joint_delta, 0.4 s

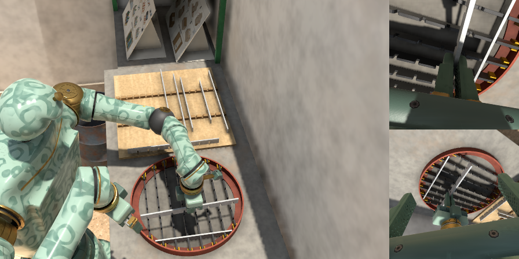R joints 131 47 -84 120 156 -106 49, 370 -130 311, 10 26 -96, -89 45 3, 110. L joints 83 14 -66 84 125 -139 -40, 519 52 97, -1 0 -100, 38 -92 -1, 5. Torso joints 300. Base. Camera 612 -595 1176, -9 67 -74, 98 17 3

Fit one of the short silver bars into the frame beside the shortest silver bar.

R499501501501500501499500 L449452526446405522420495 B500500500
